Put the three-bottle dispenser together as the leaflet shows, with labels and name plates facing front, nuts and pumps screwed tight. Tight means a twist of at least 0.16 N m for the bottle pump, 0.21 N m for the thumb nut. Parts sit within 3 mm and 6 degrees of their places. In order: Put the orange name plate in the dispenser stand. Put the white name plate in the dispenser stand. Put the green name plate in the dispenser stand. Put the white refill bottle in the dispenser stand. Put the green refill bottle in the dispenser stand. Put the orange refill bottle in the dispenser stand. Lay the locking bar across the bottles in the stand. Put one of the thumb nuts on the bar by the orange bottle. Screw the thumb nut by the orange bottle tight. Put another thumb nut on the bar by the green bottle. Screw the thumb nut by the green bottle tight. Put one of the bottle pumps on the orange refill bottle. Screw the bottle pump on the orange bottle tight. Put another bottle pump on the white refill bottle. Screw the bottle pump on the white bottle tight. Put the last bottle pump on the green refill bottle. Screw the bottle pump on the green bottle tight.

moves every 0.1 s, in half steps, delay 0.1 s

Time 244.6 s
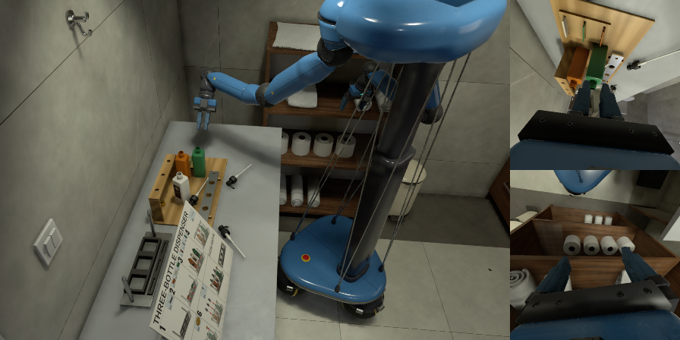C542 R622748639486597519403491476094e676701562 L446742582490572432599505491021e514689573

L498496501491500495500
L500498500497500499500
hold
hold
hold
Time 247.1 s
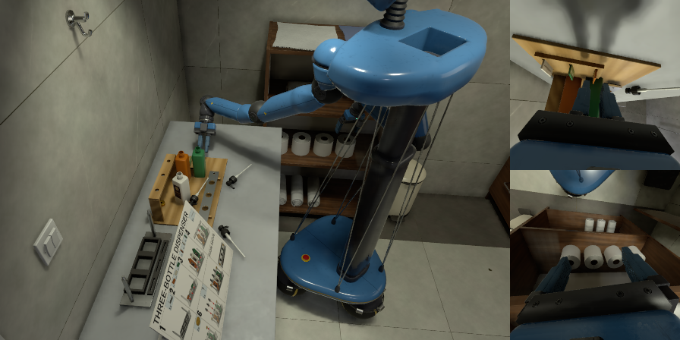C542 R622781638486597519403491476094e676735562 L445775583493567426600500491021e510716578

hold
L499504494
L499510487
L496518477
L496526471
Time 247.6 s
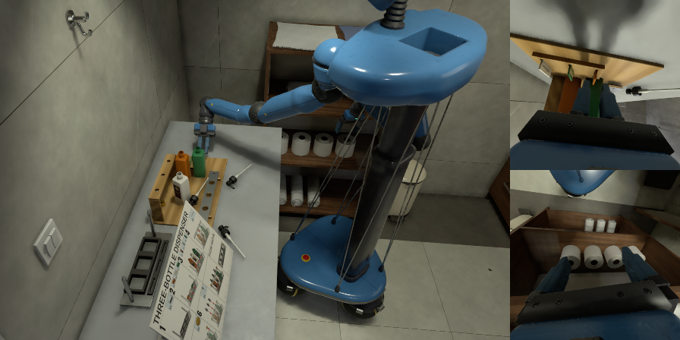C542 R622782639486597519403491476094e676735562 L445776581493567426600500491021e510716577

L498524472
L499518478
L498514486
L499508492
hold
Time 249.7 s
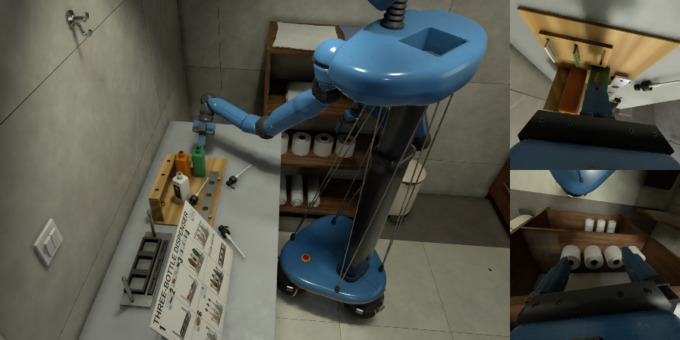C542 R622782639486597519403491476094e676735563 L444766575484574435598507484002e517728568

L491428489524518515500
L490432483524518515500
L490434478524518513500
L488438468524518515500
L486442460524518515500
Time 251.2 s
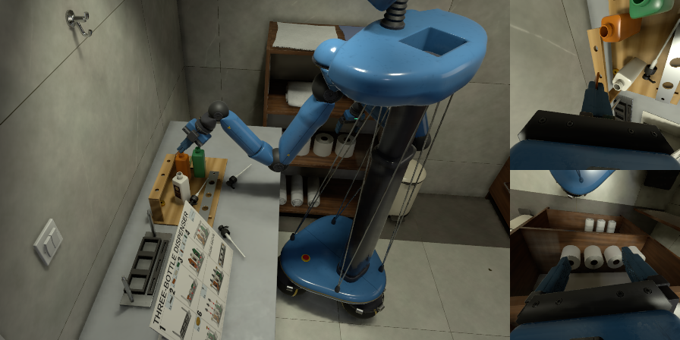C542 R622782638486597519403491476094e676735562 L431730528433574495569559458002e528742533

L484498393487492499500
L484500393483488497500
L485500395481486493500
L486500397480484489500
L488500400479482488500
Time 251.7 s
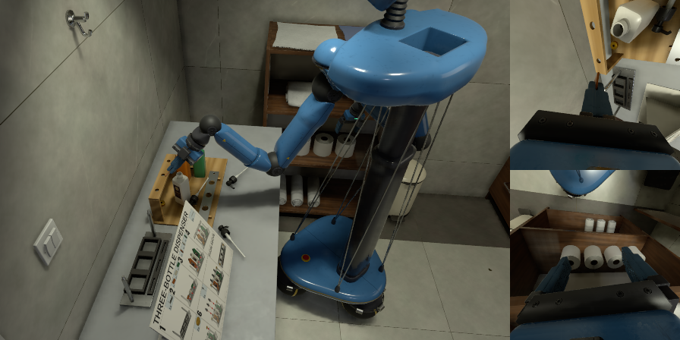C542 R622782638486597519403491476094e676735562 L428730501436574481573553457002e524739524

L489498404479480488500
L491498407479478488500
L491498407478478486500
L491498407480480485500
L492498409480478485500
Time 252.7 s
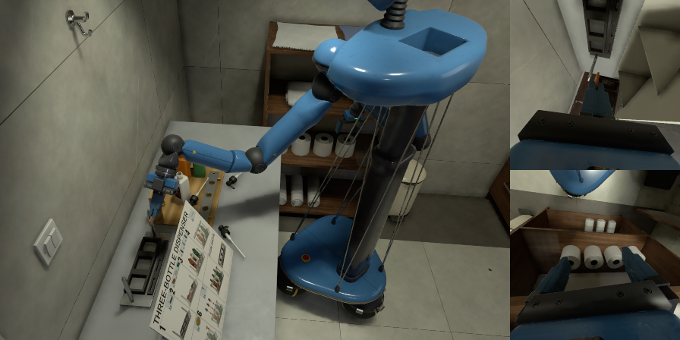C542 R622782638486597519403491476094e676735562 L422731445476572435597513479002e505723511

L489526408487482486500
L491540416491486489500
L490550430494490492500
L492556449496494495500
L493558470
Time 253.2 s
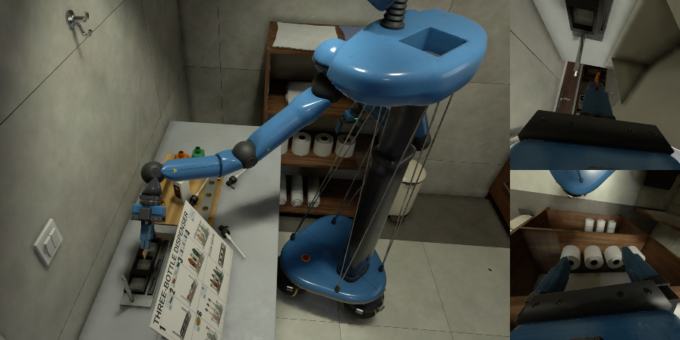C542 R622782638486597519403491476094e676735562 L420740423494567426600500492002e496708501

L496548486
L498530496
L498516501
hold
hold
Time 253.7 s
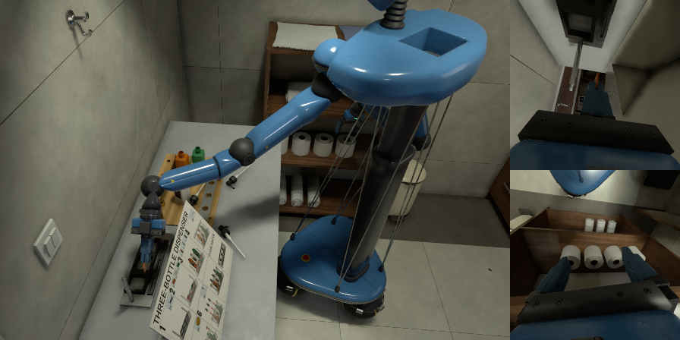C542 R622782638486597519403491476094e676735562 L419751419495567426600500492002e494703498

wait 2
R500502500 L501502502
R500510500e500510500 L501510502e503514501
R500526500e500526500 L500524500e502528499
R500540500e500538500 L500540500e500538500
R500548500e501540497 L499550498e499540498
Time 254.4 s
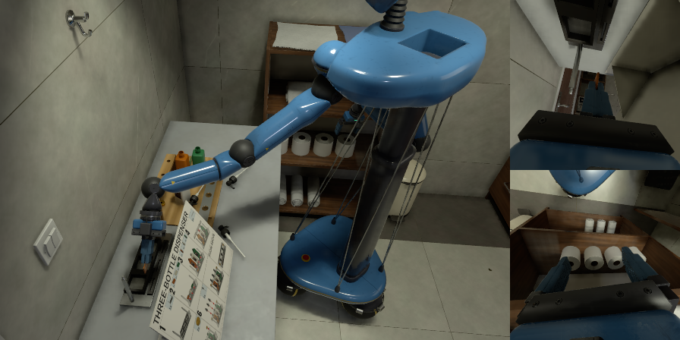C542 R622784638486597519403491476094e676738562 L419753419494567426600500492002e494706498

R500550500e501540497 L499550498e499540498
R500546500e500540500 L500544500e500540500
R502538499e500540500 L500538500e500542500
R500540500e500542500 L500540500e500544500
R500542500e500542500 L500542500e500544500
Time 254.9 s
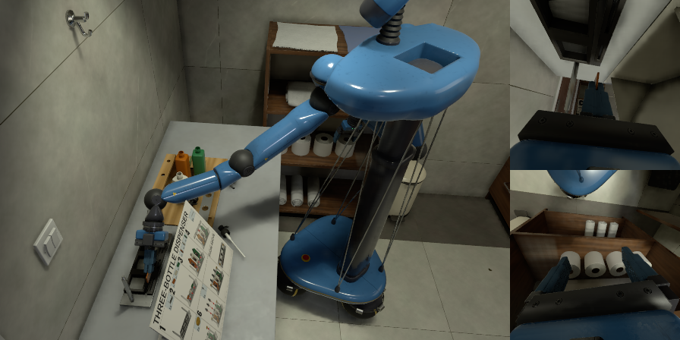C542 R622798638486597519403491476094e676749562 L419767419494567426600500492002e494717498

R500538500e500542500 L500538500e503544501
R500530500e498542501 L500530500e503546501
R500516500e498528501 L500516500e503532501
Re498508501 Le500510500
hold
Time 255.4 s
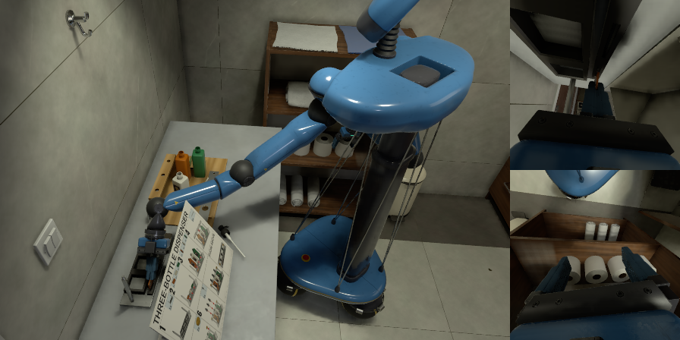C542 R622807638486597519403491476094e676760562 L419776419494567426600500492002e494728498

hold
hold
hold
L503502501
L503504501
L503506501
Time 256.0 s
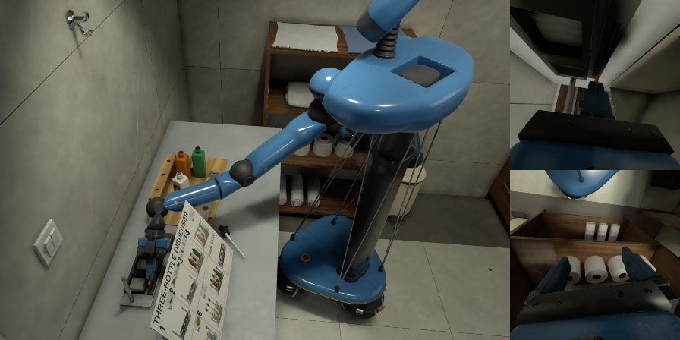C542 R622807638486597519403491476094e676760563 L419776419494567426600500492002e494728498

L503508501
L500510500
L500512500
L500510500
L500510500
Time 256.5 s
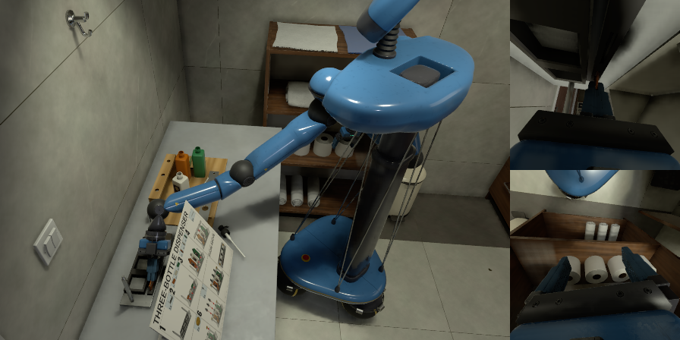C542 R622807638486597519403491476094e676760563 L420778419495567426600500492002e494728498

L502510499
L502508499
L501508502
hold
hold
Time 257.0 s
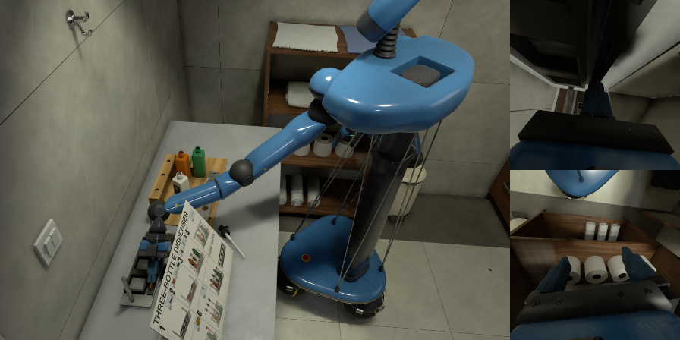C542 R622807638486597519403491476094e676760563 L420781419494566425600500492002e493727498

L502502499
hold
L502502499500500500511
hold
hold
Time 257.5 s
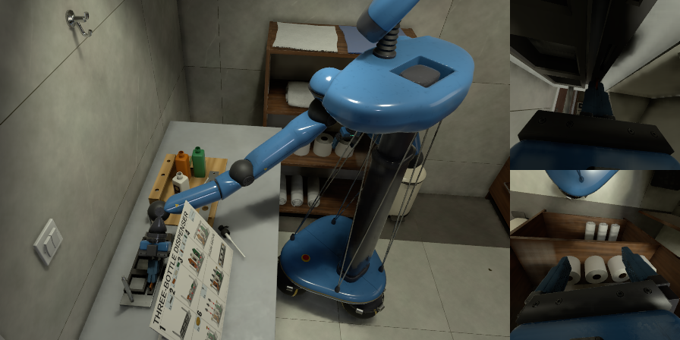C542 R622807638486597519403491476094e676760563 L420781419494566425600500492002e494728498

hold
hold
hold
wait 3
L498498501
hold
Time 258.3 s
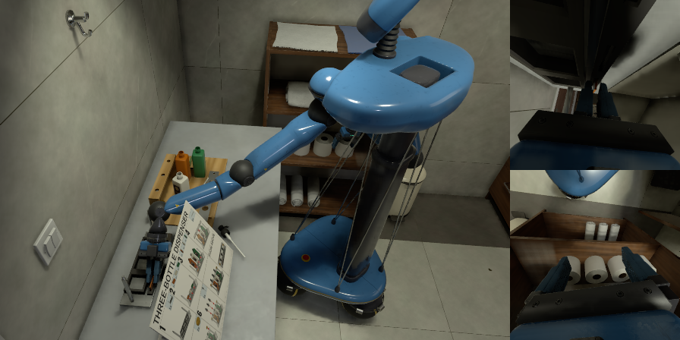C542 R622807638486597519403491476094e676760563 L420781419494567426600500492013e494728498

hold
hold
L500490504
L500474511
L503452516
L504430518500500500505
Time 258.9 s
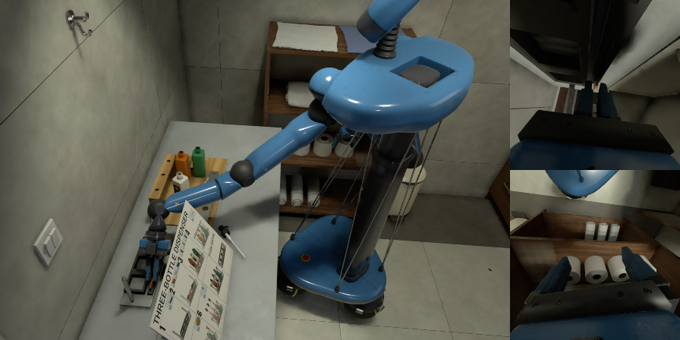C542 R622807638486597519403491476094e676760563 L419779420494567426600500492013e494730499

L501410517
L501400517503502501508
L497408537507508506500
L495428562511512510500
L496452583513516514500
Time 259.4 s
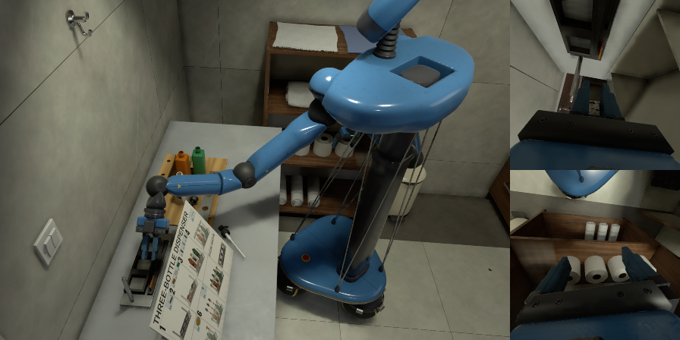C542 R622807638486597519403491476094e676760563 L420755427490568428599503489021e496734501

L495470595514518516500
L493484600516518515500
L494492597516518517500
L493498595518518516500
L493500595518520516500
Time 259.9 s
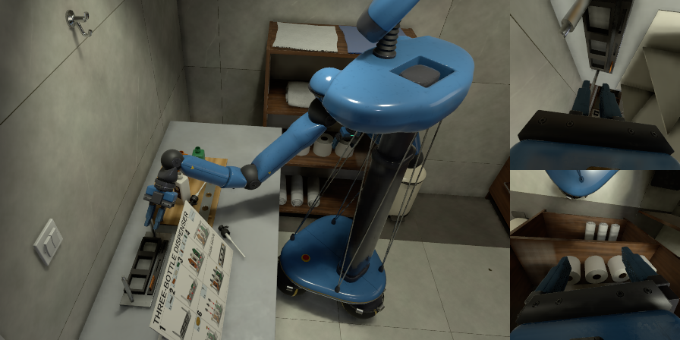C542 R622807638486597519403491476094e676760563 L418747452468574441594520474021e501744510

L494500597519520518500
L495500595521518517500
L493500595521518517500
L494500597521518517500
L494502599523518516500
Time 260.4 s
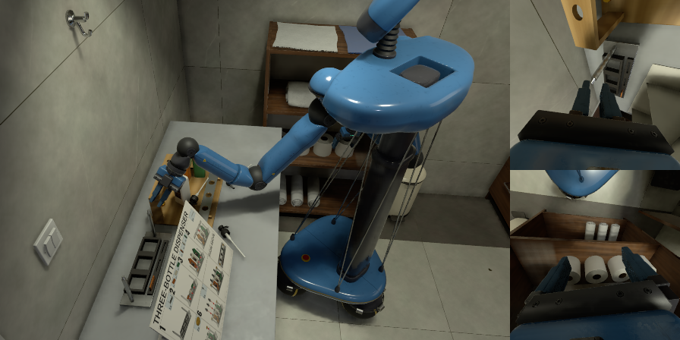C542 R622807638486597519403491476094e676760563 L416746479447576462584540463021e507752517

L495500601522518514500
L497500605521516512500
L497500609520514511500
L497500609519510507500
L499500610517508503500
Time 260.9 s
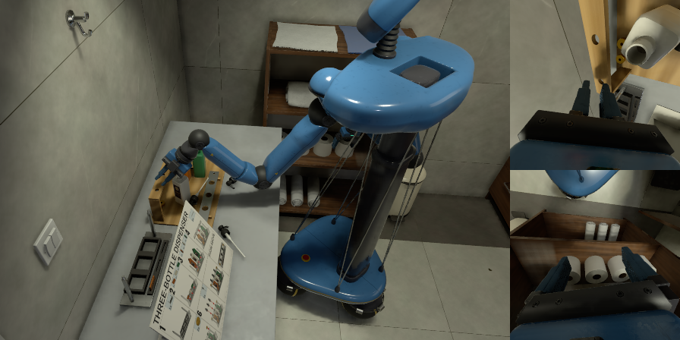C542 R622807638486597519403491476094e676760563 L415746507433573486571558461021e512758525

L499500610515504500500
L501502609512502497500
L503502608507498492500
L502502607505494487500
L503502604501492482500
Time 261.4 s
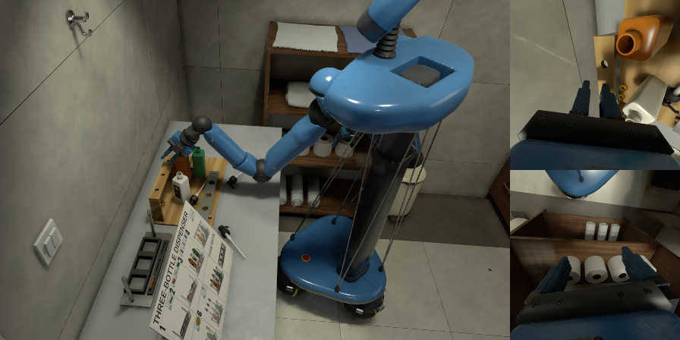C542 R622807638486597519403491476094e676760563 L415746535433574497570562466021e512758536

L504504601495490480500
L504504597493488479500
L506504592492486477500
L507506589489486476500
L507506584487486475500
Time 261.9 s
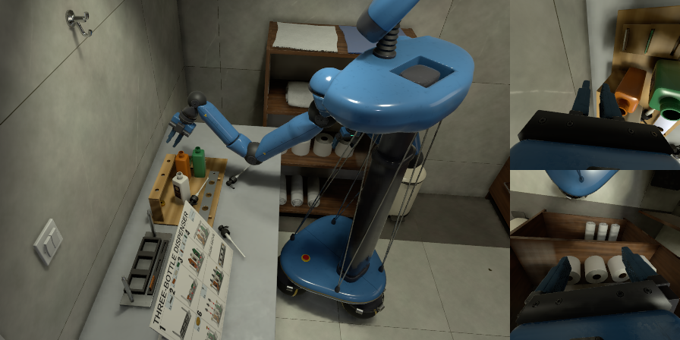C542 R622807638486597519403491476094e676760563 L416748566450586487585545473021e504748553

L507508584485484476500
L507514578483484477500
L507532563481486478500
L505550540482488480500
L505566502482488480500
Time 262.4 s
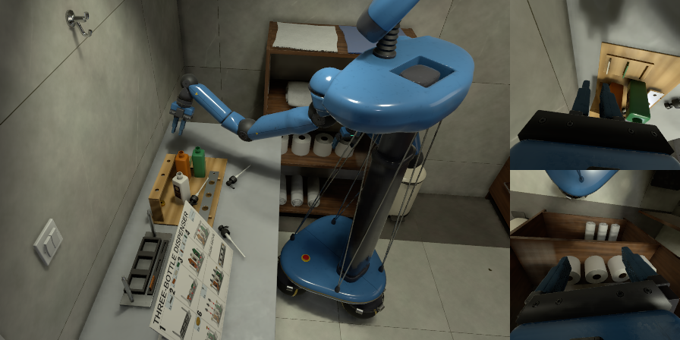C542 R622807638486597519403491476094e676760563 L418752587474591467596521482021e497731571

L505574472482488480500
L502568462485490482500
L501552469490492487500
L502536479493496494500
L501522487497498497500
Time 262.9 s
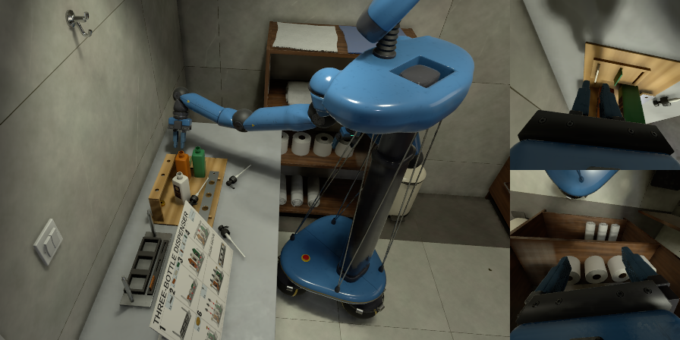C542 R622807638486597519403491476094e676760563 L419770582494587451600501490021e492721573

hold
hold
L500500500
hold
hold
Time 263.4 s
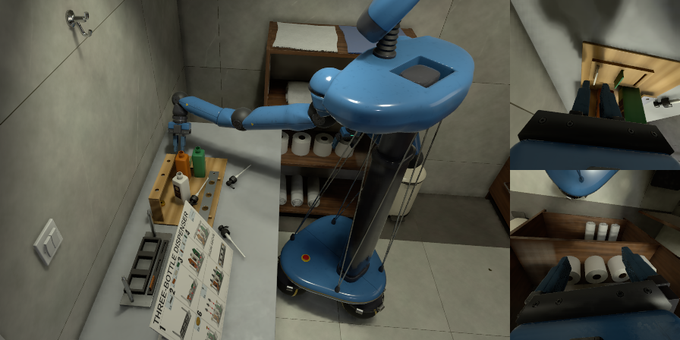C542 R622807638486597519403491476094e676760563 L419773581496586450600500491021e492721572

hold
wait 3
L499506498
L499512494
L498524486
L498534481
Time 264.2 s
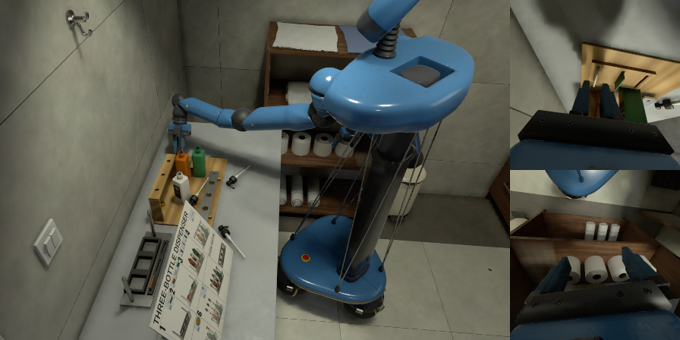C542 R622807638486597519403491476094e676760563 L418775580495586450600500491021e492721572

L501532482
L501524487
L498516490
L499510494
hold
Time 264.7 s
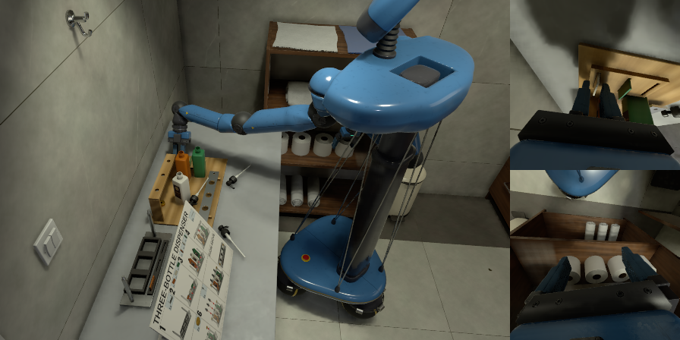C542 R622807638486597519403491476094e676760563 L418782576496586450600500491021e492724570

hold
hold
L500500500500500500479
hold
hold
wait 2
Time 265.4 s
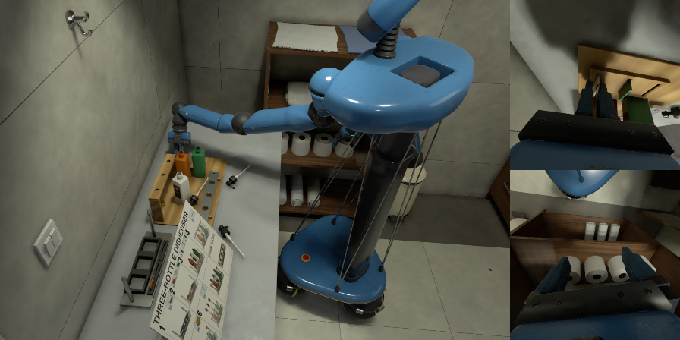C542 R622807638486597519403491476094e676760563 L418783576496586450600500491005e492724569

hold
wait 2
L500488500
L500472500
L499454498504502505500
L498438496511506510500
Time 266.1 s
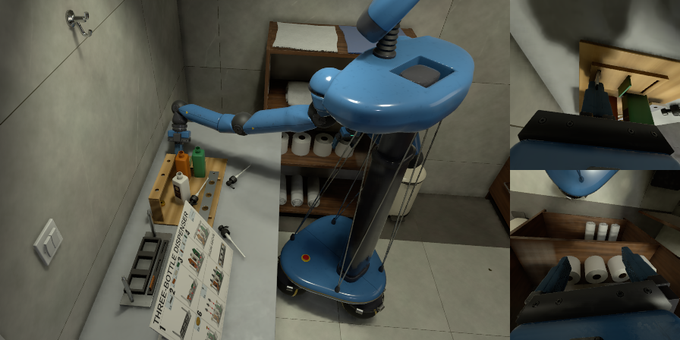C542 R622807638486597519403491476094e676760563 L418780576495587450600500491002e492725569

L496428491516510515500
L495424485518512520500
L494428476519514522500
L494432468519514522500
L494440457520514524500
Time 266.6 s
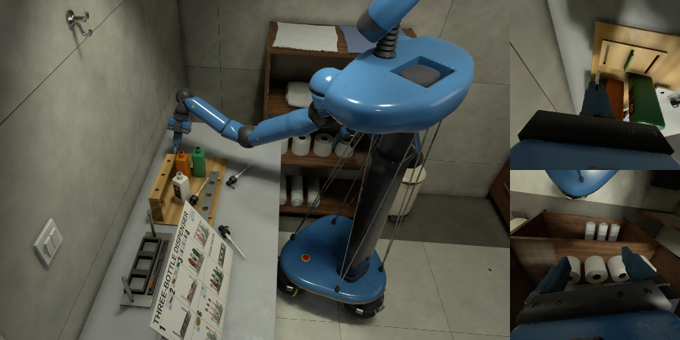C542 R622807638486597519403491476094e676760563 L417761573477591465597518482002e498738563

L495446450520514524500
L493454442518514525500
L494462434516514526500
L495468426513514525500
L494474419512512526500
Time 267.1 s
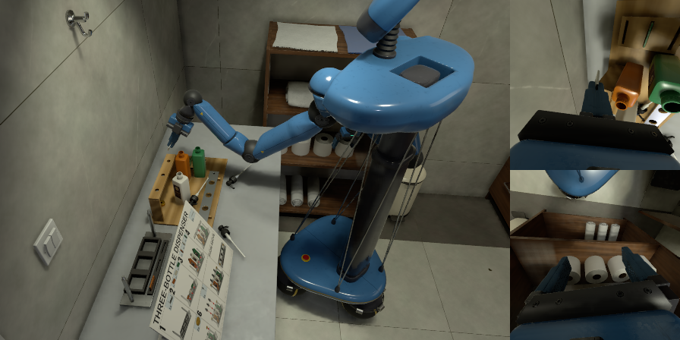C542 R622807638486597519403491476094e676760563 L415747558452587486586544475002e502748550

L495482410509510525500
L496488403504508523500
L498492398499506518500
L499496395495502513500
L500498393492498506500
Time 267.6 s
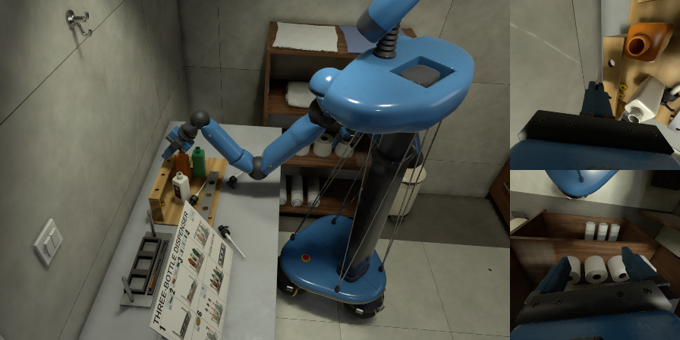C542 R622807638486597519403491476094e676760563 L414742532434575496572563471002e509755534

L501498392487494501500
L501500392484490494500
L503502395483488488500
L507502398482486484500
L508500402483484481500
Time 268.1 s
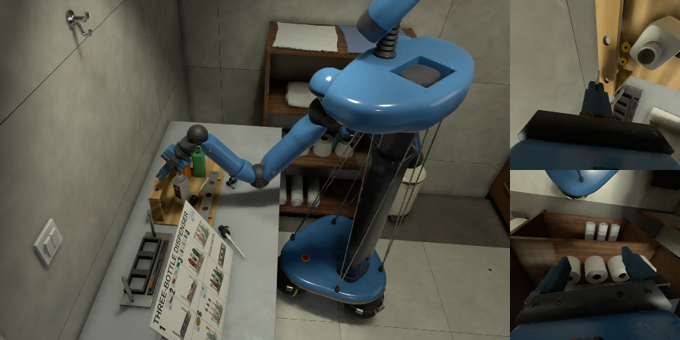C542 R622807638486597519403491476094e676760563 L415742503436575484575558468002e509754522

L507500405484482479500
L507502409485482476500
L508502411487482475500
L508504411487482475500
L508510411488484474500
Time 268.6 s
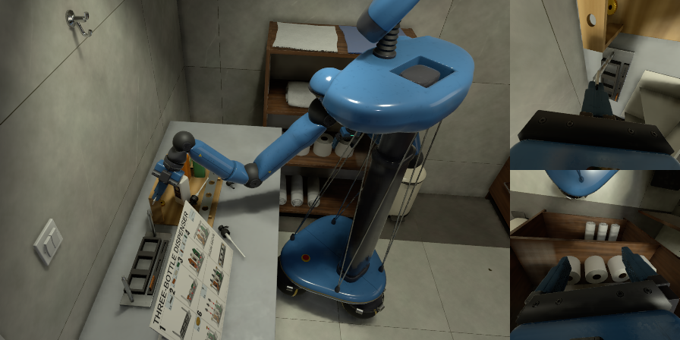C542 R622807638486597519403491476094e676760563 L417743476457582464590536474002e501746514

L510516410490484474500
L509524413491484475500
L508534415494486476500
L508548420496486477500
L506562427497488479500
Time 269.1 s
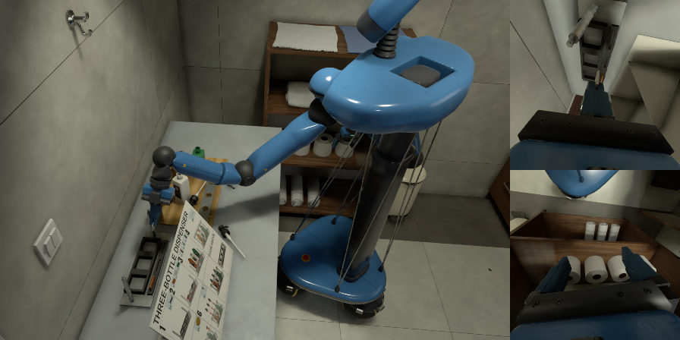C542 R622807638486597519403491476094e676760562 L419748454482586453598513485002e495735505

L504580441497494488500
L502590455498498496500
L501584473
L500568489
L499548498
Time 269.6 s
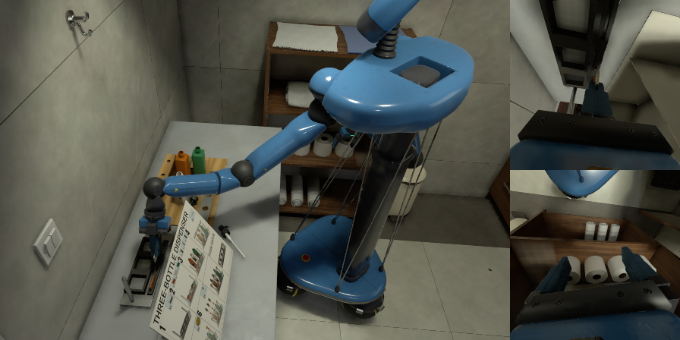C542 R622807638486597519403491476094e676760563 L421770436497587450600499493002e494730499

L500528500
hold
L500504500
hold
hold
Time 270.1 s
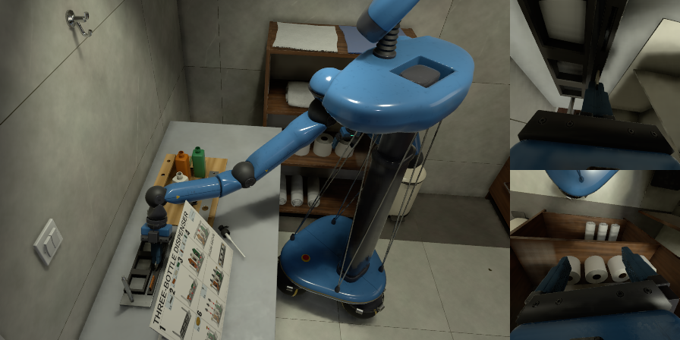C542 R622807638486597519403491476094e676760563 L421777436496587450600500492002e495731500

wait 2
L500502500
L500506500
L498508501
L500508500
L500508500
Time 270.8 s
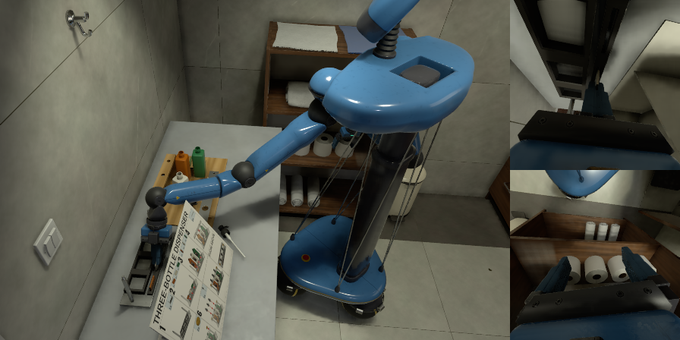C542 R622807638486597519403491476094e676760563 L421778436496587450600500492002e495731500

L500510500
L500508500
L500508500
L500510500
L500508500
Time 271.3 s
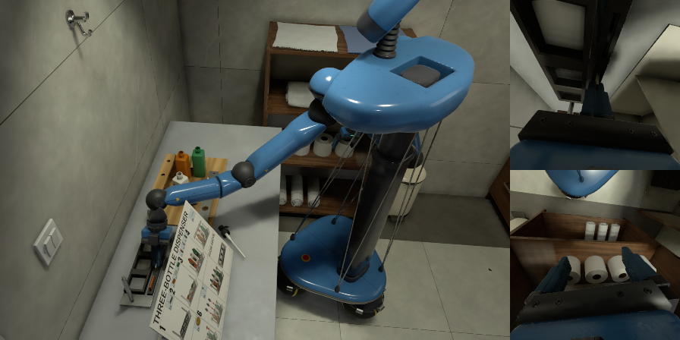C542 R622807638486597519403491476094e676760563 L421781436496587450600500492002e495731500

hold
hold
L500502500500500500511
hold
hold
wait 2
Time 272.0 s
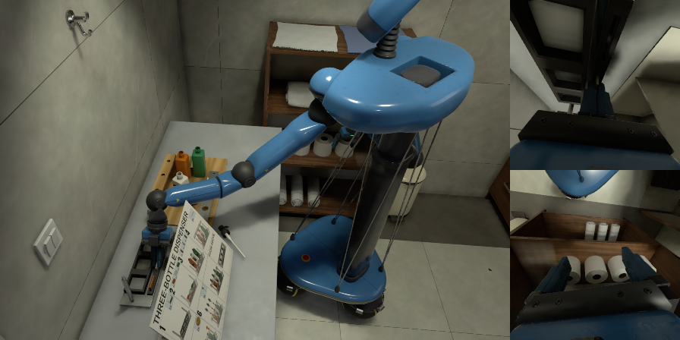C542 R622807638486597519403491476094e676760563 L421782436496587450600500492013e495731500

L500498500
hold
hold
hold
R500498500
R500490500e499490498 L500490500e500490500
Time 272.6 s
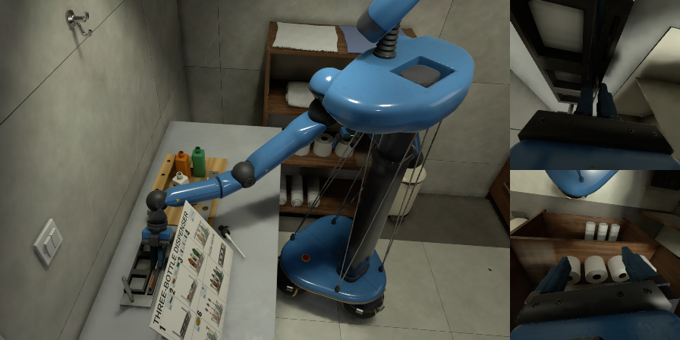C542 R622807638486597519403491476094e676760563 L421782436496587450600500492013e495731500

R500478500e499476498 L500476500e500476500
R501464502e500464500 L502462499e500464500
R502452499e498460501 L503452501e500458500
R502448499e498458501 L501448502e500458500
R500454500e500460500 L500454500e498458501
